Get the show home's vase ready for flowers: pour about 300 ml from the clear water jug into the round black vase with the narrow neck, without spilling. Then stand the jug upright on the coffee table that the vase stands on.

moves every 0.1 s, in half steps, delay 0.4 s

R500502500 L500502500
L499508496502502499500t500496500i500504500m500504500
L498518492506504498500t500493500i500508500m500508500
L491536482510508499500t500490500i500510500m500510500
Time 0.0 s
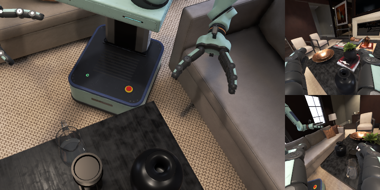C558 R416703428589517457454528416152t500408677i515590678m485590678e372626514 L566698391470511405406514532152t500592677i515409678m485409678e585608485

L484554471516512500500t500490500i500510500m500510500
L473572468522516498500t500491500i500504500m500504500
L461584471526518495500i500504500m500504500
L451588478525518493500t500501500i500503500m500503500
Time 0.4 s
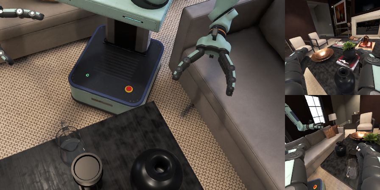C558 R416703428589517457454528416152t500408677i515590678m485590678e372626514 L565702389467515407407513535144t500585677i515418678m485418678e586609483

L442588487521518494500t500501500
L437586496519516495500t500503500i500499500m500499500
L432584502517514495500t500495501i500504501m500504501
L430580509515514496500t500499500i500501500m500501500
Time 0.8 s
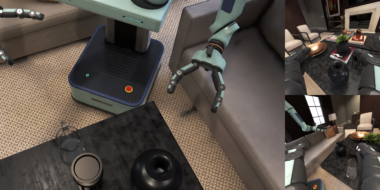C558 R416703428589517457454528416152t500408677i515590678m485590678e372626514 L557719383456531416413508548130t500577677i515424678m485424678e586615472

L427578514514514496500t500497500
L426576518511514495500t500493500i500504500m500504500
L425574520509512495500t500499500i500500499m500500499e481536453
L423574523507512496500t500496500i500504500m500504500e479540454
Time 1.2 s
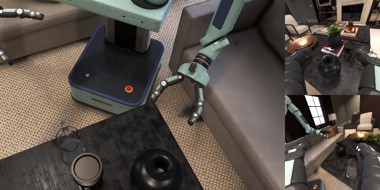C558 R416703428589517457454528416152t500408677i515590678m485590678e372626514 L542736383448542426419504559126t500576678i515427679m485427679e585624459

L426574526507512496500t500504499i500497499m500497499e473542453
L424572527507512496500e464544452
L424572527507510496500i500497500m500497500e462546452
L425574529505510497500
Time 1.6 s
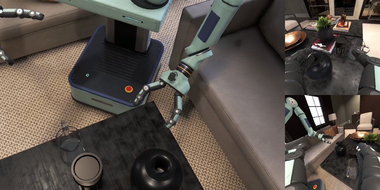C558 R416703428589517457454528416152t500408677i515590678m485590678e372626514 L526752387443548434425502566121t500572678i515429678m485429678e581634447

L427574528505510497500
L427574528503510497500
L426576526503510497500
L430578525503508497500
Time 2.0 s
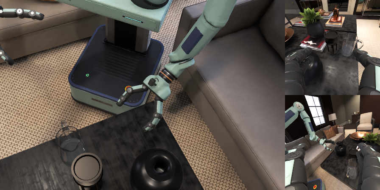C558 R416703428589517457454528416152t500408677i515590678m485590678e372626514 L510768393439553441431501572127t500575677i515426678m485426678e573646435

L433578522503508497500e452564469
L443572518503508497500
L458562511501506498500
L471548508501504498500
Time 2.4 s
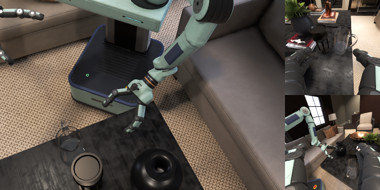C558 R416703428589517457454528416152t500408677i515590678m485590678e372626514 L494784398436555447436500577127t500575677i515426678m485426678e562661425

L481532505501504498500
L490518503
L498506501500500500500
L500502500
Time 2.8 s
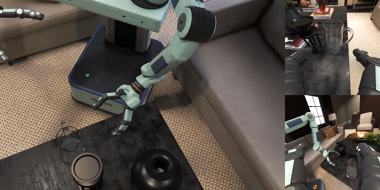C558 R416703428589517457454528416152t500408677i515590678m485590678e372626514 L484797401434557451440500580127t500575677i515426678m485426678e554674421

hold
hold
hold
hold
L500504500
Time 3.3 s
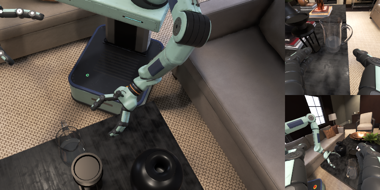C558 R416703428589517457454528416152t500408677i515590678m485590678e372626514 L483798402434557451441500581127t500575677i515426678m485426678e552676420

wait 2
L499504498
L497508497497500505500
L493516496492500510500
L483528492488500516500
L473536485482500524500e531594498
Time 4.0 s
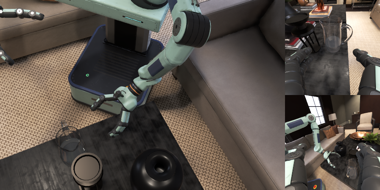C558 R416703428589517457454528416152t500408677i515590678m485590678e372626514 L483799401434557451441500581127t500575677i515426678m485426678e552676420

L465542478479500529500
L462544473477498531500
L452544467477500531500
L444544461479500530500
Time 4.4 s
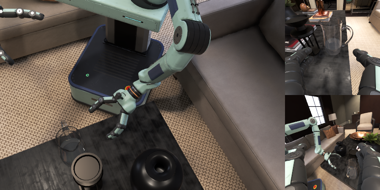C558 R416703428589517457454528416152t500408677i515590678m485590678e372626514 L479803399428545447441500581127t500575677i515426678m485426678e556690420

L434536454482498526500
L428528447485498521500
L423518444489500513500
L425510444
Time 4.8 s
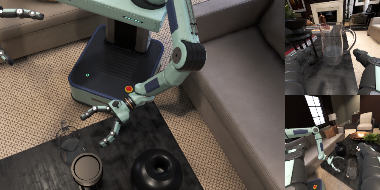C558 R416703428589517457454528416152t500408677i515590678m485590678e372626514 L469811392421520442441500581127t500575677i515426678m485426678e556717423

L433504450
L440502456500498500500
L451502464
L461502471
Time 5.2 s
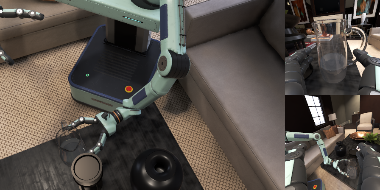C558 R416703428589517457454528416152t500408677i515590678m485590678e372626514 L453815381420507441441500581127t500575677i515426678m485426678e544730426

L474502480
L485502490
L493502496
L498502499
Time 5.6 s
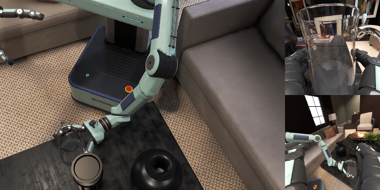C558 R416703428589517457454528416152t500408677i515590678m485590678e372626514 L443815373420506441441500580127t500575677i515426678m485426678e535733427

hold
hold
Lt500494500i500503500m500503500
Lt500491500i500507500m500507500
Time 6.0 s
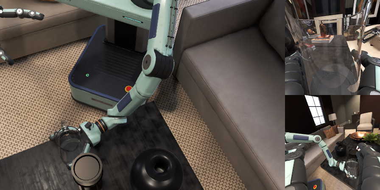C558 R416703428589517457454528416152t500408677i515590678m485590678e372626514 L441815372420507440440500580127t500575677i515426678m485426678e533733427

Lt500488500i500510500m500510500
Li500511500m500511500
Lt500495500i500511500m500511500
Lt500496500i500511500m500511500
Lt500495500i500511500m500511500
Lt500493500i500511500m500497500
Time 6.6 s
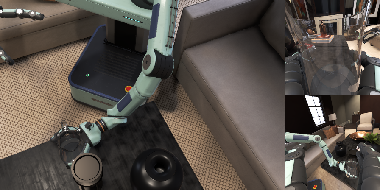C558 R416703428589517457454528416152t500408677i515590678m485590678e372626514 L441815372420507440440500580106t500564677i515436678m485436678e533733427

Lt500492500i500511500
Lt500492500i500511500m500494500
Lt500503500i500499500m500502500
Lt500495500i500503500m500512500
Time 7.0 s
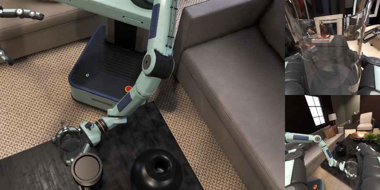C558 R416703428589517457454528416152t500408677i515590678m485590678e372626514 L441815371420507440440500580088t500558677i515449678m485446678e534733427

Lt500485499i500510499m500519499
Lt500475497i500518497m500520499
Lm500512499
hold
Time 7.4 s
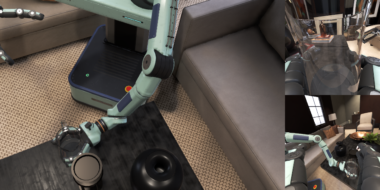C558 R416703428589517457454528416152t500408677i515590678m485590678e372626514 L441815372420507440440500580085t500556677i515454678m485444678e534733427

Lt500481498i500510499
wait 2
L500500500
L500496500
L500490500
L499482498
L499472496
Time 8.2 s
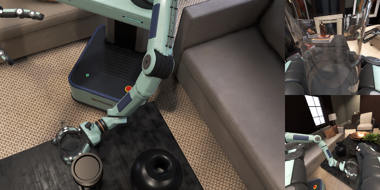C558 R416703428589517457454528416152t500408677i515590678m485590678e372626514 L441815371420507440440500580072t500551676i515461676m485453677e534732427

L499466496
L500462500503500497500
L499464498
L499476498
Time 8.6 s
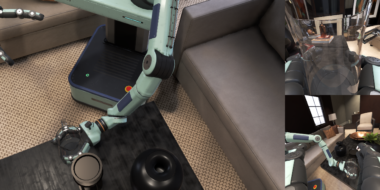C558 R416703428589517457454528416152t500408677i515590678m485590678e372626514 L441813372420506440440500580072t500551676i515461676m485453677e534731427

hold
hold
hold
L502490499503500497500
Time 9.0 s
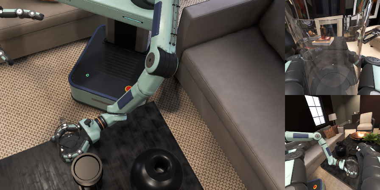C558 R416703428589517457454528416152t500408677i515590678m485590678e372626514 L441807371420506440440500580072t500551676i515461676m485453677e536725424

L502480501503498497500
L510466508503496495500
L519456516505494495500
L535448524508490498500
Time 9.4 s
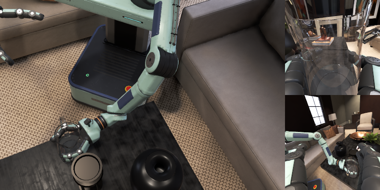C558 R416703428589517457454528416152t500408677i515590678m485590678e372626514 L441806372420506440440500580072t500551676i515461676m485453677e536725424

L548444533511488503500
L562446537516484506500
L565448534522482511500
L566454530524484512500
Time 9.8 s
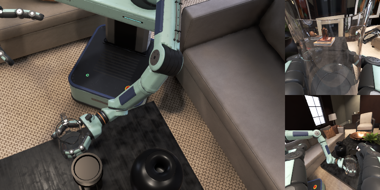C558 R416703428589517457454528416152t500408677i515590678m485590678e372626514 L445798374423508436436499577072t500551676i515461676m485453677e541716422

L565460524523484515500e563464504
L562462516523484515500
L559464511523484517500
L557462503523484517500
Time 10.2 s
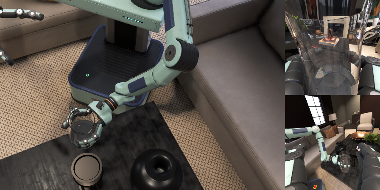C558 R416703428589517457454528416152t500408677i515590678m485590678e372626514 L459788381431511429428485568072t500551676i515461676m485453677e554707420

L556466501523484517500
L556464493523482517500
L553466490524482518500
L551464482522484519500e549458514
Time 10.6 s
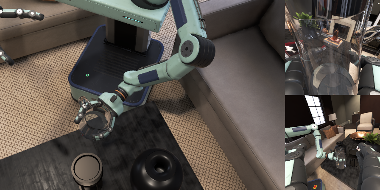C558 R416703428589517457454528416152t500408677i515590678m485590678e372626514 L472781384438514422423467555072t500551676i515461676m485453677e565702422

L552466478520484520500e546452517
Re503492505 L552466471520484521500e537450513
Re504494507 L547466467520486521500e531446514
L545468461522484521500e529442517
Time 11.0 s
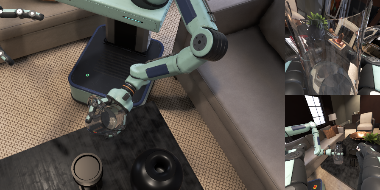C558 R416703428589517457454528416152t500408677i515590678m485590678e372626514 L483774381446517417423449539072t500551676i515461676m485453677e575695424

Re504492507 L544466457521486523500e525444514
L542468456518486522500e523442517
Re503496505 L539472454518488520500e520454513
L533476454517488518500e514458515
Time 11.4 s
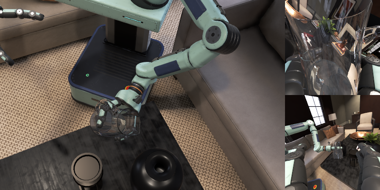C558 R416703428589517457454528416152t500408677i515590678m485590678e372626514 L494768374454519413429434524072t500551676i515460676m485453677e583688427

L531480454514490515500e512464513
L526482458512492513500e507468511
L525486462511494511500e507472511
L518490468511496509500e506476509
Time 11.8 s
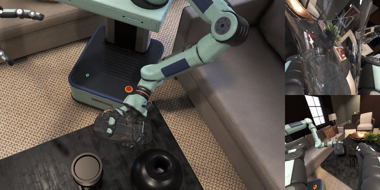C558 R416703428589517457454528416152t500408677i515590678m485590678e372626514 L503763363459520411438422510072t500550676i515460676m485452677e588682430

L516492475508496508500e502478506
L510494485508498506500e499480504
L506496492e499482504
Le498482501
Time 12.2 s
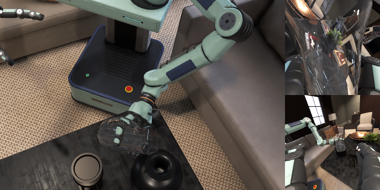C558 R416703428589517457454528416152t500408677i515590678m485590678e372626514 L508760355462521410444417504072t500550676i515460676m485452677e590680432

L502496499507500502500e497482503
L501496502507500504500e497482503
L501494502e495482503
Le494482502
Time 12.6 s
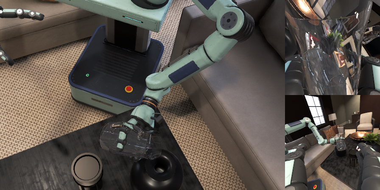C558 R416703428589517457454528416152t500408677i515590678m485590678e372626514 L509760352462521410446416503072t500550676i515460676m485452677e590680432

hold
hold
hold
L501498502505500503500
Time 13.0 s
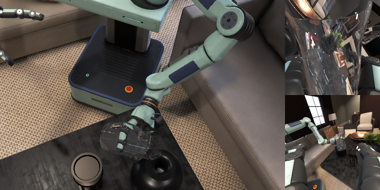C558 R416703428589517457454528416152t500408677i515590678m485590678e372626514 L509760352462521410447415502072t500550676i515460676m485452677e590680432

hold
hold
hold
hold
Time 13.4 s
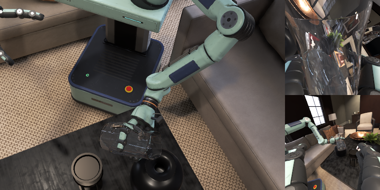C558 R416703428589517457454528416152t500408677i515590678m485590678e372626514 L509760352462522410447415502072t500550676i515460676m485452677e590679432

hold
hold
hold
hold
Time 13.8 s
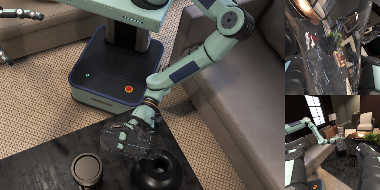C558 R416703428589517457454528416152t500408677i515590678m485590678e372626514 L509760352462521410447415502072t500550676i515460676m485452677e591679432

L501498502508500506500
L501502502508500508500
L500508500509500510500
L502514499512500513500
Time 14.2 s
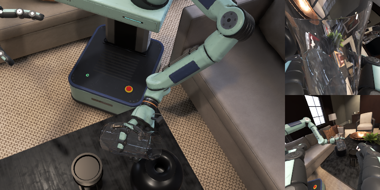C558 R416703428589517457454528416152t500408677i515590678m485590678e372626514 L509760352462521410447415502072t500550676i515460676m485452677e591679432

L502518499512500513500
L501520502512500513500
L501516502509500512500
L501512502509500512500
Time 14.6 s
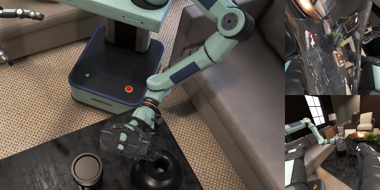C558 R416703428589517457454528416152t500408677i515590678m485590678e372626514 L509762351461522411453412499072t500550676i515460676m485452677e592682433

L499508502
L497502503508500506500
L497502503
L497504503507500504500
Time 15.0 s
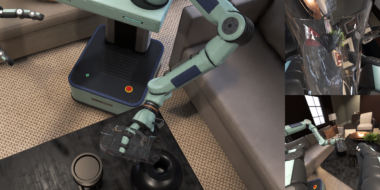C558 R416703428589517457454528416152t500408677i515590678m485590678e372626514 L509767351459522412460408495072t500550676i515460676m485452677e593687433

L497506503
L497506505505500505500
L497504505505500505500t500481497i500510500
L497502503507500504500
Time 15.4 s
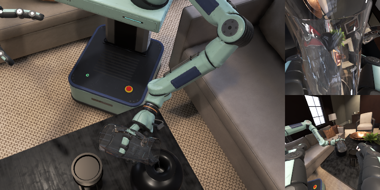C558 R416703428589517457454528416152t500408677i515590678m485590678e372626514 L509768352459523412462408494072t500550676i515460676m485452677e593688433

L497498503508500506500
L497498503
hold
L499498502505500503500
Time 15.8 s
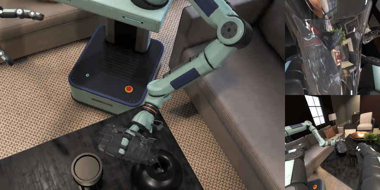C558 R416703428589517457454528416152t500408677i515590678m485590678e372626514 L508770352458523412464407493072t500550676i515459677m485452677e593690433

L499496504
L501496504505500505500
L501494502
hold
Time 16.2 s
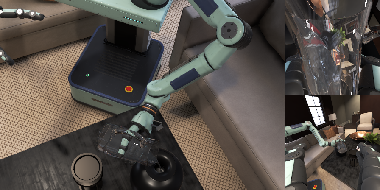C558 R416703428589517457454528416152t500408677i515590678m485590678e372626514 L507771352458522412466406492072t500550676i515459677m485452677e593691433

hold
L501496502507500502500
hold
hold
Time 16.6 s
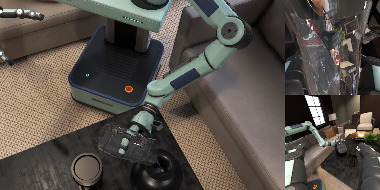C558 R416703428589517457454528416152t500408677i515590678m485590678e372626514 L507770352457522412468406492072t500550676i515459677m485452677e594691433

L501496502505500503500
hold
L501496502505500503500
L501496502
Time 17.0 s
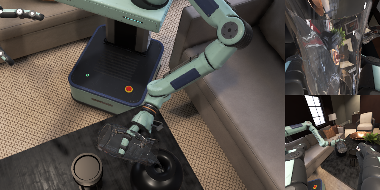C558 R416703428589517457454528416152t500408677i515590678m485590678e372626514 L507770352457523412468406491072t500550676i515459677m485452677e594691433

L502494501505500505500
hold
hold
L501496502507500502500
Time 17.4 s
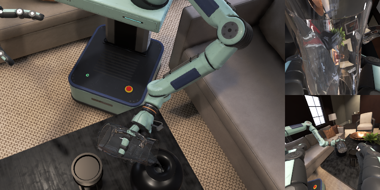C558 R416703428589517457454528416152t500408677i515590678m485590678e372626514 L507770352457522412469405491072t500550676i515459677m485452677e594691433

hold
hold
L501496502505500503500
hold
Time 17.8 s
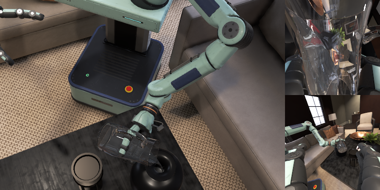C558 R416703428589517457454528416152t500408677i515590678m485590678e372626514 L508770352457522413470405490072t500550676i515459677m485452677e595691434

L501496502505500503500
hold
L501496502505500503500
hold
